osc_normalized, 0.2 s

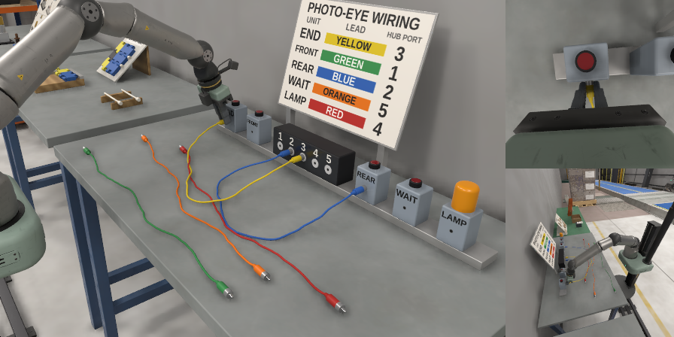R 753 194 64, 35 0 -94, 0 -100 0, 14. Base. Camera -7 -968 573, 54 72 -44, 80 -60 0

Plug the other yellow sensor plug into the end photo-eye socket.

[0.000, 0.000, 0.000, 0.002, -0.003, 0.000, 0.51, 0.000, 0.000, 0.000]
